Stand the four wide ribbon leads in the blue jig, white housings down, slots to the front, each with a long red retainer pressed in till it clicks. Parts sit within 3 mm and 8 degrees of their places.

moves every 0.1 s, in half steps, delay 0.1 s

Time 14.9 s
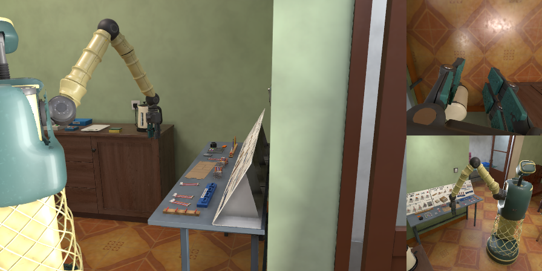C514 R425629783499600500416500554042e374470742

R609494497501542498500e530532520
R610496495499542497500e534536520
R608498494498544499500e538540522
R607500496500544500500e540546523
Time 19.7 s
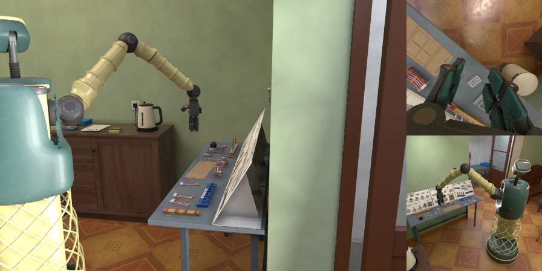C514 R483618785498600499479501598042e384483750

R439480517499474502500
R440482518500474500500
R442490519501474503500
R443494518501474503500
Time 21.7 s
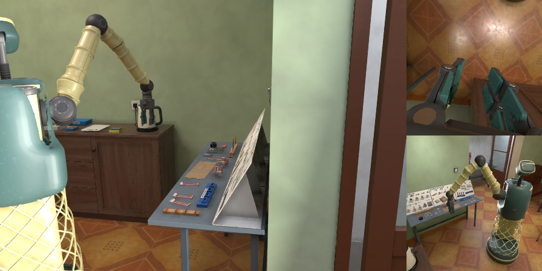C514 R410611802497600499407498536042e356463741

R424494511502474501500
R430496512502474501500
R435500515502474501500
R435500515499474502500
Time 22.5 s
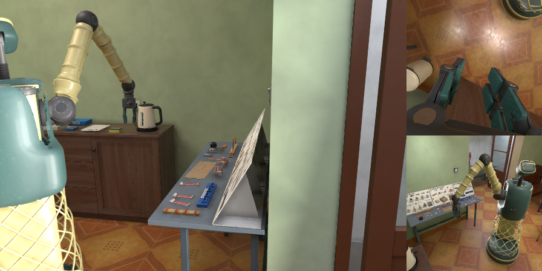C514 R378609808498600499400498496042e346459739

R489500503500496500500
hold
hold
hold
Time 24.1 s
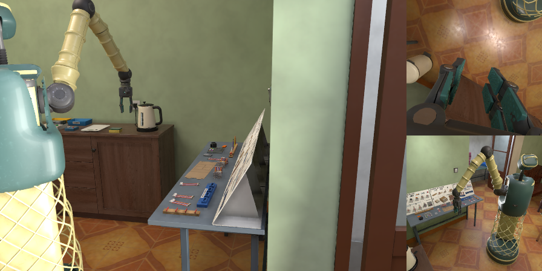C514 R376590808498600499400498492042e344441738

R498458499e500460500
R498460499e500460500
R498460499e499460502
R500460500e499460502
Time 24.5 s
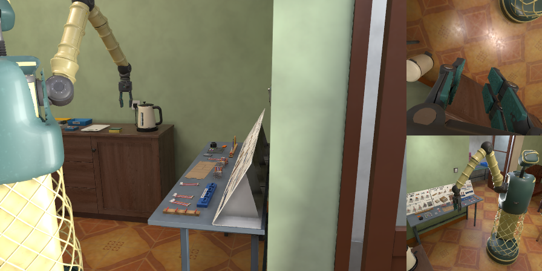C514 R376581808498600499400498492042e344432738

R500460500e502460501
R498458499e502460501
R498456499e500458500
R498458499e500458500
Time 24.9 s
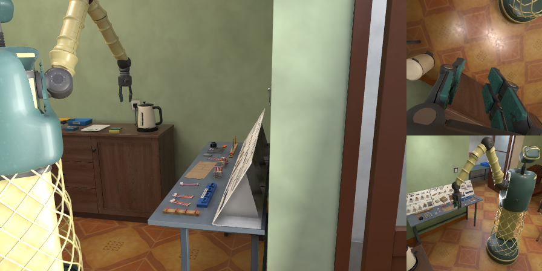C514 R376572809498600499400498492042e344423738

R498458499e500460500
R500462500e501462503
R500472500e504466509
R500484500e503478506
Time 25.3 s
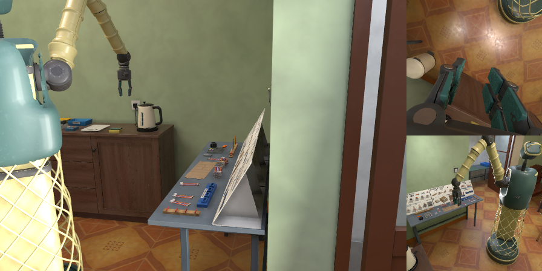C514 R376563809498600499400498492042e344414738

Re501492503
hold
R499498497
hold
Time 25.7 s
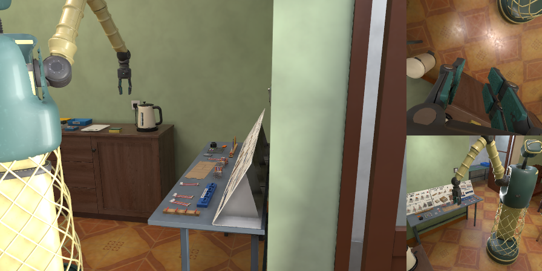C514 R376562809498600499400498492042e345411739

R498498499
hold
R496502502
R489506507502498501500
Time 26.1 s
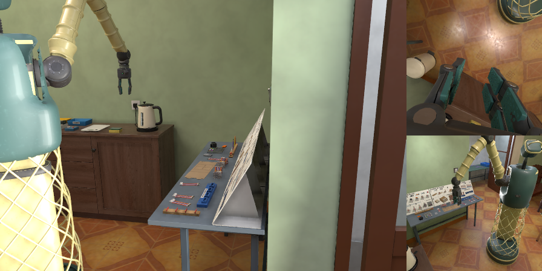C514 R376562808498600499400498492042e345411739

R481512512503496502500e499506509
R473518519503494502500e498510515
R462524524505492503500e498514520
R455530529507492504500e497516524
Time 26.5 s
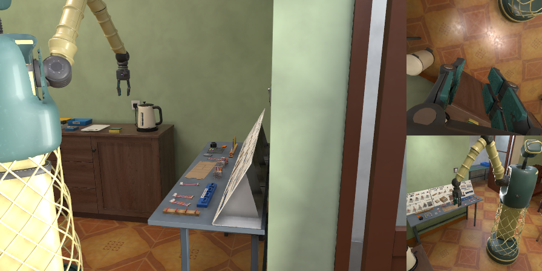C514 R372565811497600500401497489042e345413741

R447536531509492505500e500518528
R438540535509490505500e502522532
R429544537510488506500e502526536
R421548539512488507500e501530538
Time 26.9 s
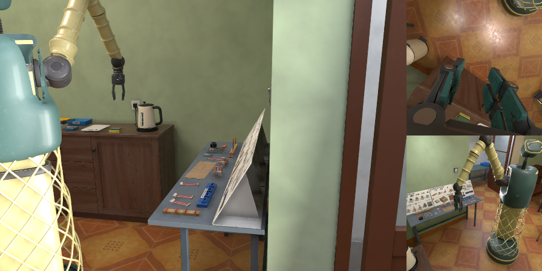C514 R360573818493600505402494482042e344417748

R412554539512488507500e503534541
R404556537512488507500e504538544
R398558535513490510500e506540545
R393560532515490511500e508546546
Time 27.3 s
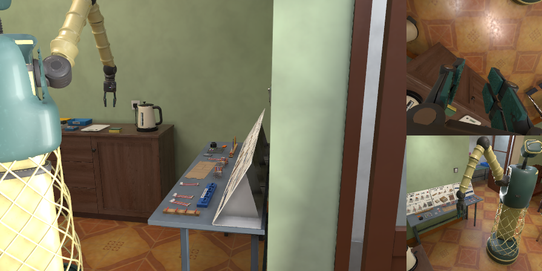C514 R341585827488598512404491472042e343425758

R388560529515490511500e509550547
R382558523515492511500e511552548
R379556520515494511500e513556549
R380554515515494511500e514560548
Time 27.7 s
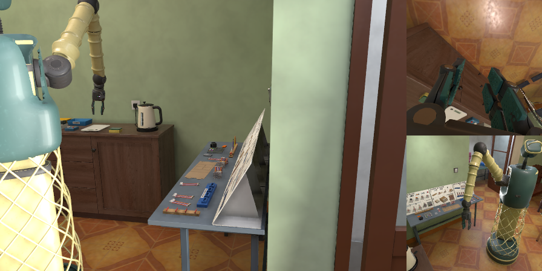C514 R317598834479596520407487465042e342435769

R381550509515496511500
R381546505515500511500
R384542499513502510500e520572544
R392538494511502509500e521576543
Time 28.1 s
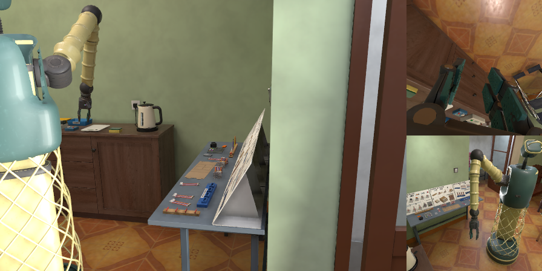C514 R290610836472591529409485461042e342449779

R397534490510504506500e524578542
R402528489507506504500e526580539
R411524485504508505500e528582535
R420520483502510504500e527582532
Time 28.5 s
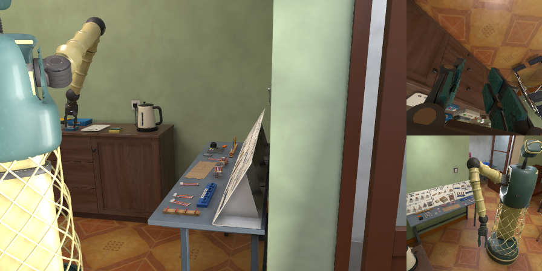C514 R267618835470588536408484463042e344465788

R430514482502510501500e528582528
R438510480501510498500e525580524
R446506478497510498500e527580521
R456502476495510497500e525574517
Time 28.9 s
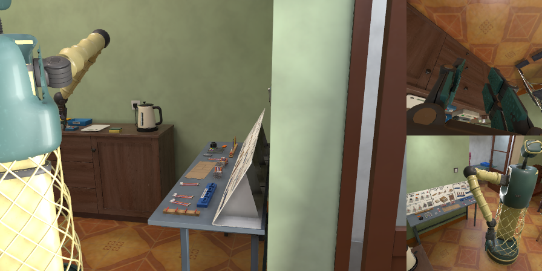C514 R252621831473588539406484471042e347482794

R466502475493510496500e527574513
R472498477491510495500e526572511
R481496477490510494500e521566508
R486494476488508493500e525564505
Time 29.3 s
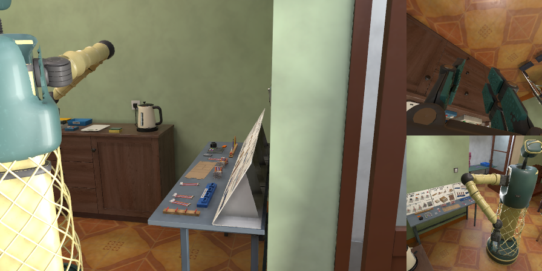C514 R244622826480591536403486480042e352498797

R493492477486506492500e521564503
R497490477486506492500e518558501
R502488478486504492500e522554499
R505486480486504492500e520552498
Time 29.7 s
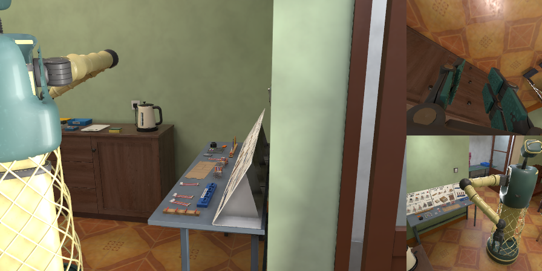C514 R242620821487595528401491487042e357511798

R509486480485504494500e521550496
R511488481485502494500e521542496
R512486484485500494500
R514486485485500494500
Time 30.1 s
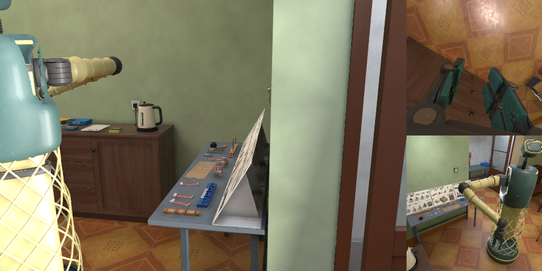C514 R244617817493598517401495490042e362521797

R513486487487500495500
R514486488489500496500
R513486489490500497500
R511488493490500497500
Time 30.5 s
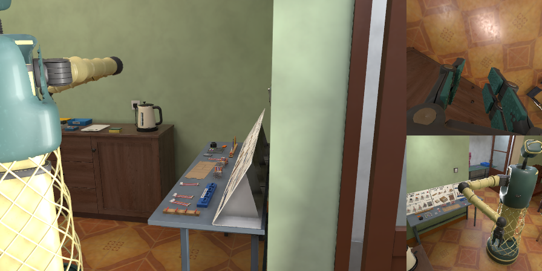C514 R248614814497600507400498490042e363520797

R509490493493500496500
R506492494495500497500
R506494494494500499500
hold
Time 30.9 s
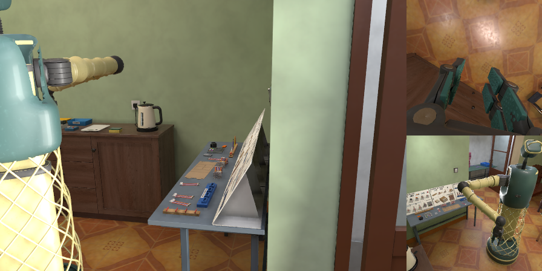C514 R250612813499600502400500490042e364519797

hold
hold
hold
B501500497
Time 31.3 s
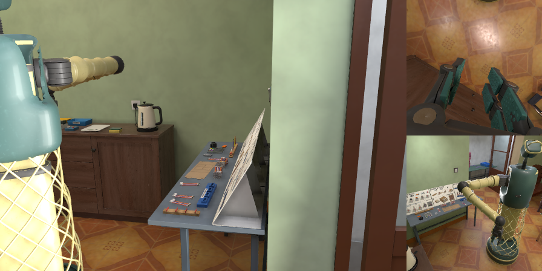C514 R250611812500600500400500491042e365519796

R501498498 B503500492
B506500486
B508500481
B510500476
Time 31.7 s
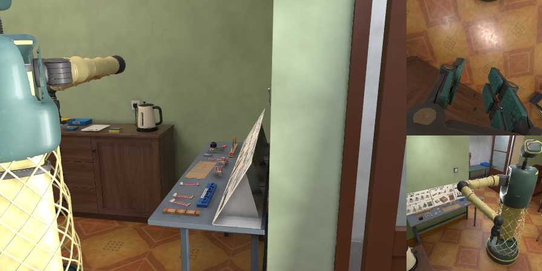C514 R253611813500600500400500492042e368519796

R500500500 B513500470
B515499465
R502500501 B516499460
B518499457
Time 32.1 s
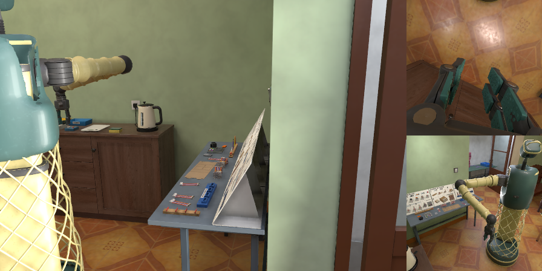C514 R269611821500600500400500502042e381519792

B521499452
B523499447
B524499443
R503500499 B525498438
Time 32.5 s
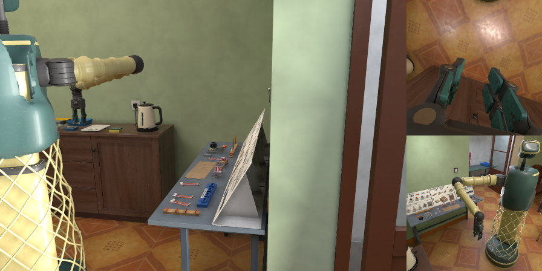C514 R294611829500600500401500517042e400519784

B527498434
B529498433
B530498430
B531498426
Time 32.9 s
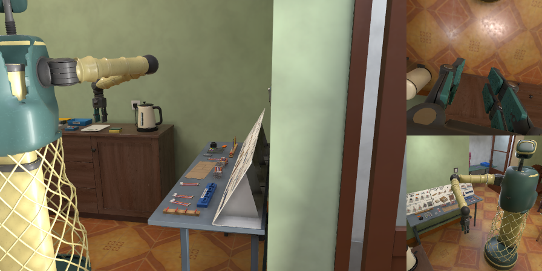C514 R330611834500600500407500536042e425519768

B532498424
B533497421
B533497419
B534497419
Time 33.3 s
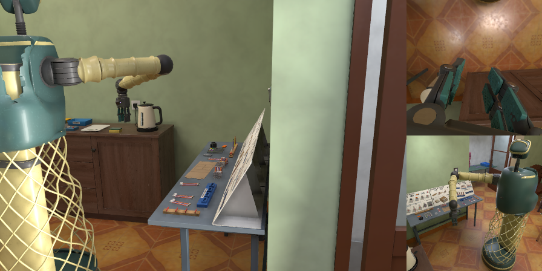C514 R371611830500600500418500557042e448519744

B534497419
B535497417
B535497416
B535497416
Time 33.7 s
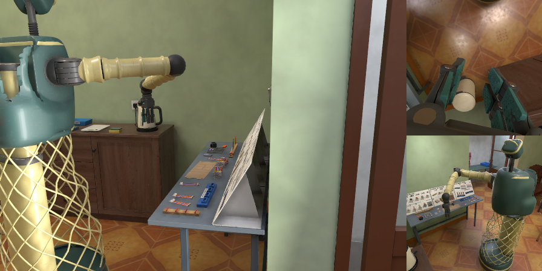C514 R414611816500600500435500576042e466519713

B535497417
B534497417
B534497418
B534497420
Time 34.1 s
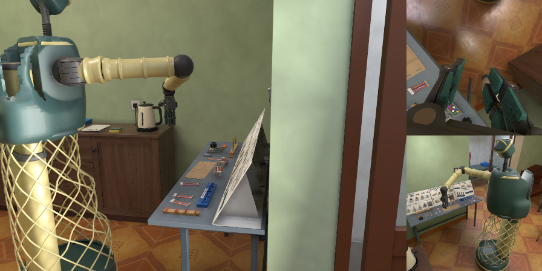C514 R452611790500600500457500590042e476519677

B533497422
B532497424
B530497427
B529497430
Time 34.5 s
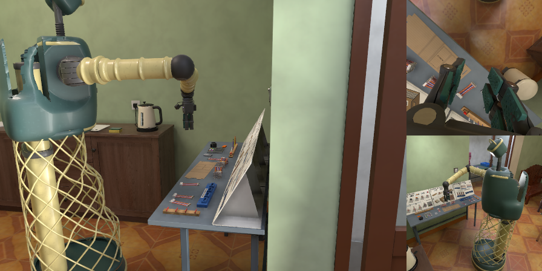C514 R481611758500600500481500598042e477519642

B528497433
B527497437
B526498442
B524498447
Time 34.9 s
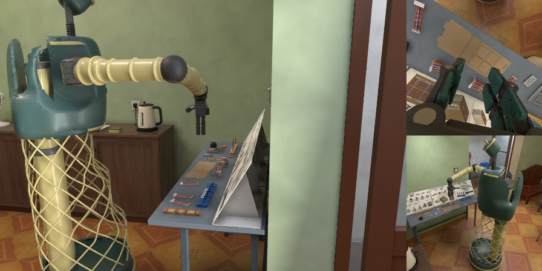C514 R499611723500600500503500600042e469519611

B522498450
R499498502 B520498455
B518498459
B516498463
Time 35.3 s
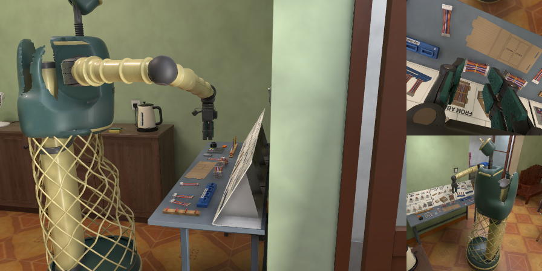C514 R508611696500600501519499598042e460519590

R498500503 B514498468
B512499474
B509499478
B507499482
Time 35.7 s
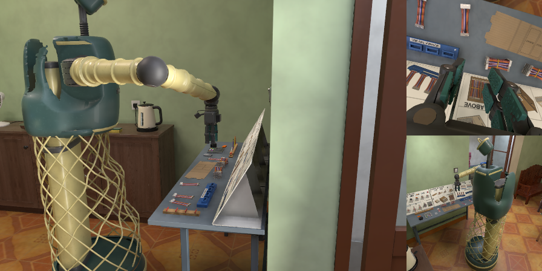C514 R511611677500600501529499596042e453519578

R500498504 B506499486
B503499491
hold
hold
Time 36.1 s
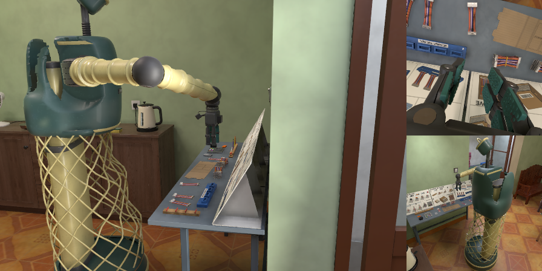C514 R513611671500600501533499594042e450519573

hold
hold
hold
R500500500
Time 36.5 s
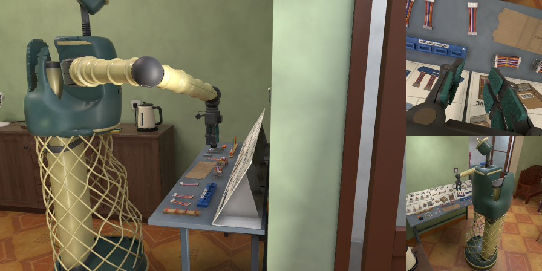C514 R512611670500600500533500594042e450519573

hold
hold
hold
R501500503 B500500500
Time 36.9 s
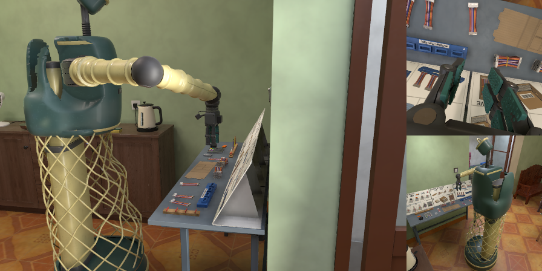C514 R512611670500600500533500594042e449519573

R500500512
R501498526
R504498553
R507498576
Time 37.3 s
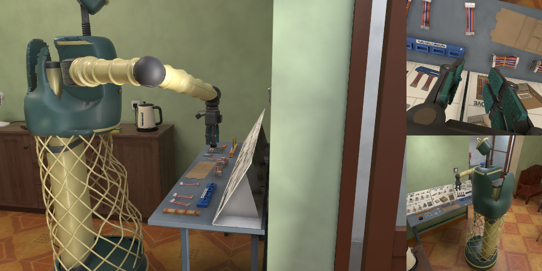C514 R512611674500600500533500594042e451519575

R506500596e553504568
R507502606e555510576
R507504611e556510586
R508506609e552510589
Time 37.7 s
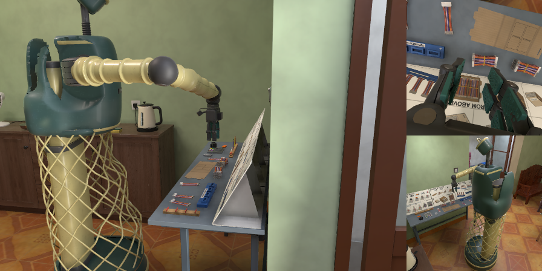C514 R514612696500600500533500594042e462519589

R507508611500500500500e550512589
R508512609e545512594
R508518609
R506522608e535524595
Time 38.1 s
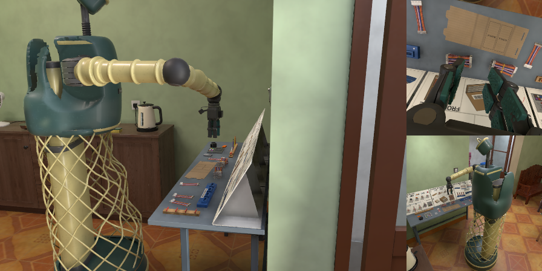C514 R516614720499600500534500594042e473522610

R509524607e532528600
R507530606e525528596
R507532606501502498500e521530598
R508534605e518526603
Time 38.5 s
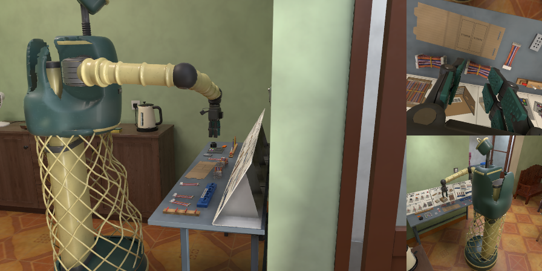C514 R518619744499600500534500594042e480527632

R506540604e512532602
R509538598e505536598
R507546583e500538586
R504552565e497536568
